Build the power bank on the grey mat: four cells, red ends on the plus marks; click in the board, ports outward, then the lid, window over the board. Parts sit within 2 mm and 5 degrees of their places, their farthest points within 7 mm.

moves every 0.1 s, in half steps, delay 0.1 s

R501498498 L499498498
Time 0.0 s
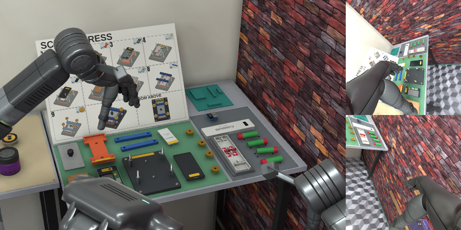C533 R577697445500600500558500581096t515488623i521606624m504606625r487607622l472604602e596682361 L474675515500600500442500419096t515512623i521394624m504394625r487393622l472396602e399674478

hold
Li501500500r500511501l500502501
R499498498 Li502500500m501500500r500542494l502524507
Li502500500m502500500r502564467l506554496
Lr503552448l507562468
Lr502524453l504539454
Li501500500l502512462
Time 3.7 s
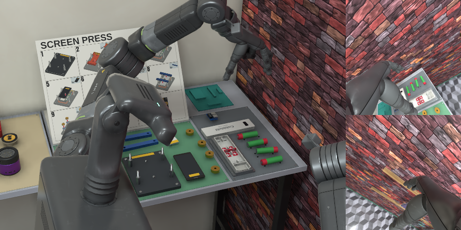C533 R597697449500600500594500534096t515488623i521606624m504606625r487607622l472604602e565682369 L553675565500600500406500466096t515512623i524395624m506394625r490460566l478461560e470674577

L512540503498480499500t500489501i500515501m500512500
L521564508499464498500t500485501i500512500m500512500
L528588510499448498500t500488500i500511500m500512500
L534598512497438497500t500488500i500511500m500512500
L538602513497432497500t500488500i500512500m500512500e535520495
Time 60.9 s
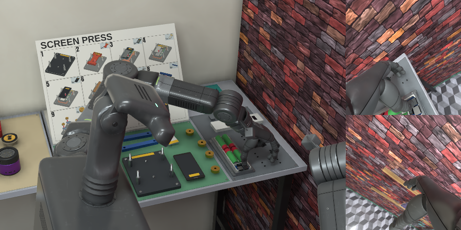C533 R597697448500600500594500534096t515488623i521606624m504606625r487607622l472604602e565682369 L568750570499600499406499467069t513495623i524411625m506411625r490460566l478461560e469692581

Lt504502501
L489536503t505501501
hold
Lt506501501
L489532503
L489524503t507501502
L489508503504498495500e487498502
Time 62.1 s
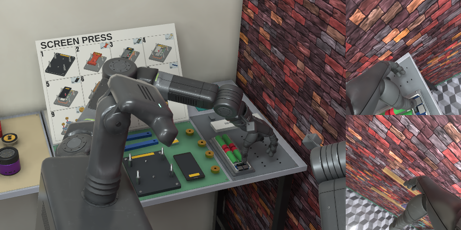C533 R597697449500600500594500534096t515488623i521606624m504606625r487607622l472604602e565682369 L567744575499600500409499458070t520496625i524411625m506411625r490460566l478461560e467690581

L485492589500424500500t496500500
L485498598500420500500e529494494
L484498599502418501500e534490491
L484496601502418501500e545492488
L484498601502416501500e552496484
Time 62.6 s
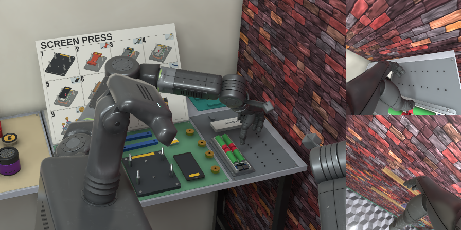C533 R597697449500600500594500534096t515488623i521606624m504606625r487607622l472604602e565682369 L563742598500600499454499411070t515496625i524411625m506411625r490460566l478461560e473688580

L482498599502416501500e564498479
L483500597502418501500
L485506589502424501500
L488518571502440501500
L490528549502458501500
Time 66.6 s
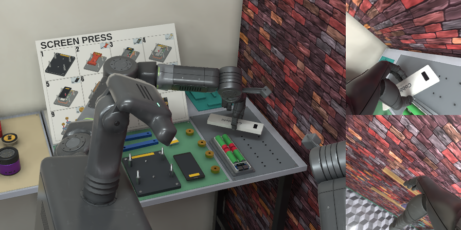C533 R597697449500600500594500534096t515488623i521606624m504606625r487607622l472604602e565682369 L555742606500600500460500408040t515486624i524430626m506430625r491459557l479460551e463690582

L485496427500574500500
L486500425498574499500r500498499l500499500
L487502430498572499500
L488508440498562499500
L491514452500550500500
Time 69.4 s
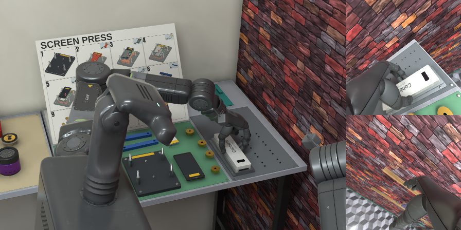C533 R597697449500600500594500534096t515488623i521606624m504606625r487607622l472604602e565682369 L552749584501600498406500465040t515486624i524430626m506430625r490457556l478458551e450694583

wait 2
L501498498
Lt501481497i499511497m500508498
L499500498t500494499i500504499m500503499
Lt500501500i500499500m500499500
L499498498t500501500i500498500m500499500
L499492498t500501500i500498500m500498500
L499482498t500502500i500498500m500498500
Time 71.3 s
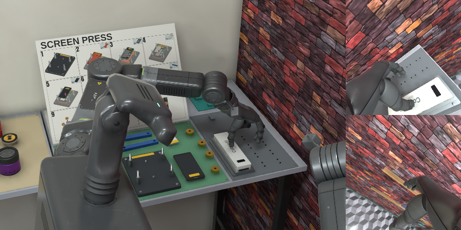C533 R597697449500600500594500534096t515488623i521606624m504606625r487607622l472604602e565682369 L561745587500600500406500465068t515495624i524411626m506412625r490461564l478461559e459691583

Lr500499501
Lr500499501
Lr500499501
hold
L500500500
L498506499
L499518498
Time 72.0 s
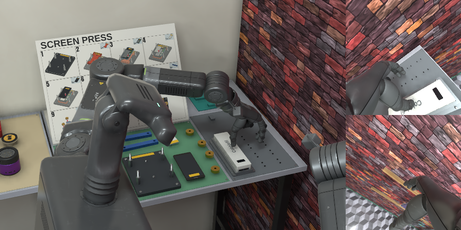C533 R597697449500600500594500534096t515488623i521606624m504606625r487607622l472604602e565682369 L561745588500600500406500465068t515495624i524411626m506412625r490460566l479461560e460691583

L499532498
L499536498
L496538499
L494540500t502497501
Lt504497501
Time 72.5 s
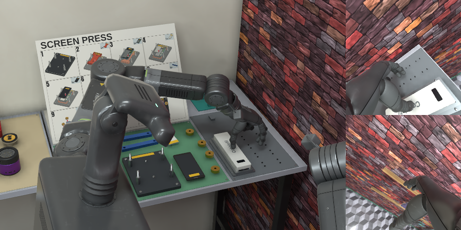C533 R596697448500600500594500534096t515488623i521606624m504606625r487607622l472604602e565682369 L562747587500600499406499466070t512497624i524411626m506412625r490460566l479461560e461692583

L493538502t505496501
Lt506496501
L491530502t507495501
L491518502
L493492502t508495501
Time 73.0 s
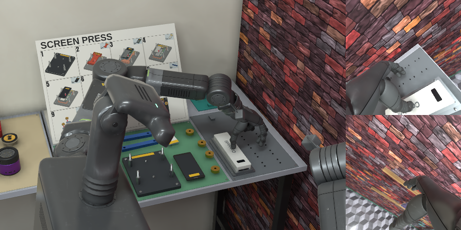C533 R597697448500600500594500534096t515488623i521606624m504606625r487607622l472604602e565682369 L562747587498600499406497466070t512496624i524411626m506412625r490460566l479461560e462692583

L494454500t508495501
L498416499t506496501e490476499
L497390497t498501500e497464497
L497404495t496503500
L499434496t496503500
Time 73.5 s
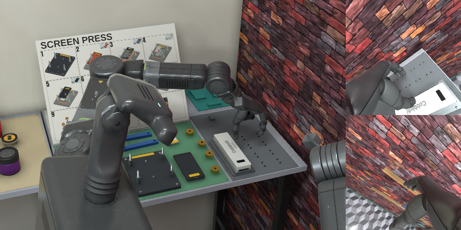C533 R597697449500600500594500534096t515488623i521606624m504606625r487607622l472604602e565682369 L561732588500600500406500465066t518492625i524411626m506412625r490460566l479461560e459687582

L501466498
Lt499501500
hold
hold
hold
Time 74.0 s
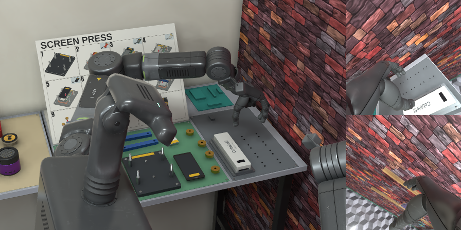C533 R597697449500600500594500534096t515488623i521606624m504606625r487607622l472604602e565682369 L561726588500600500406500465068t516495625i524411626m506412625r490460566l479461560e460686582

hold
hold
hold
hold
hold
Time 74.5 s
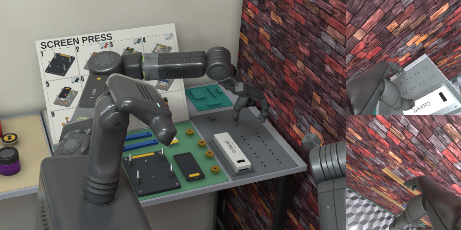C533 R597697449500600500594500534096t515488623i521606624m504606625r487607622l472604602e565682369 L561726588500600500406500465068t516495625i524411626m506412625r490460566l479461560e460686582

hold
hold
hold
hold
hold
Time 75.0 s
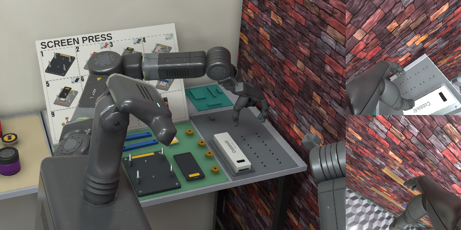C533 R597697449500600500594500534096t515488623i521606624m504606625r487607622l472604602e565682369 L561726588500600500406500465068t516495625i524411626m506412625r490460566l479461560e460686582

done
